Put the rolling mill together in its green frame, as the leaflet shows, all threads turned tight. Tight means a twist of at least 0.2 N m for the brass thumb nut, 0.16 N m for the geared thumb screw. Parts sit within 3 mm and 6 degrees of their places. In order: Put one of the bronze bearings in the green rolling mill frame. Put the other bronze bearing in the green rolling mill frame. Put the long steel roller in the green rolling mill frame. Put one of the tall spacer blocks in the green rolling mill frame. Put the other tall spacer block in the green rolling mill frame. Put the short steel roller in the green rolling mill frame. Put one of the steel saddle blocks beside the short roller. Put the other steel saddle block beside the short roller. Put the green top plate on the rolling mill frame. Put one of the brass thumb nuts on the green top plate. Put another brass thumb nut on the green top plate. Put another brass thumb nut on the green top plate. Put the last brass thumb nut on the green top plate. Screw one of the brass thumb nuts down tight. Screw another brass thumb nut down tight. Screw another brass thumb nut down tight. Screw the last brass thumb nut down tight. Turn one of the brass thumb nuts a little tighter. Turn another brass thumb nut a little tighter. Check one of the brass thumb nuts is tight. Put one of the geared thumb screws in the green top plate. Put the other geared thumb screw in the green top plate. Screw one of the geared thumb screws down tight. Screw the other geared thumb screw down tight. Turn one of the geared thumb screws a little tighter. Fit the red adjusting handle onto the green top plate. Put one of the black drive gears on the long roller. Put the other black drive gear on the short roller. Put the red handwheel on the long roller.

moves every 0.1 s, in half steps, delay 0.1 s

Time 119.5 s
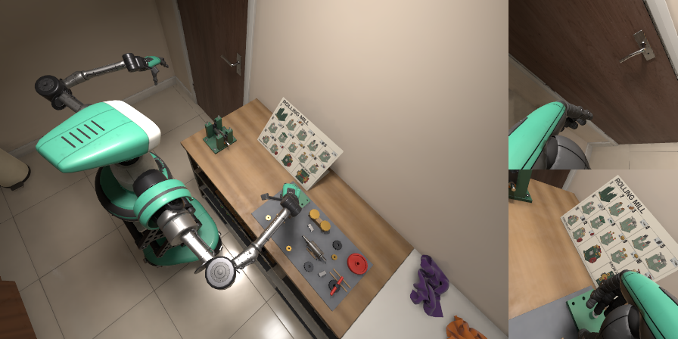C563 R554755344502600501525498597028t515525625i521569626m504568626r488570622l472572609e491708260 L392733505507598520467521408096t515512623i521394624m504394625r487393622l472396602e305700433

R570538411499526501500
R571538412499526501500
R570538413500526500500
R568538415500526500500
R561536424499522501500
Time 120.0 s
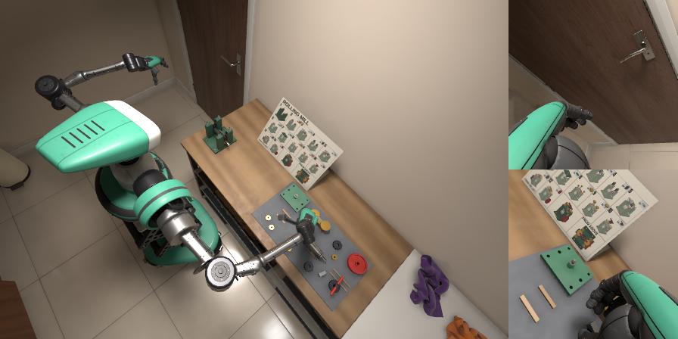C563 R575765318501600501550499587028t515525625i521569626m504568626r488569622l472572609e490709260 L393733505507598520467521408096t515512623i521394624m504394625r487393622l472396602e305700433

R552530435499518501500
R534520457500512500500
R515508481
R503502497499502499500
R499498501
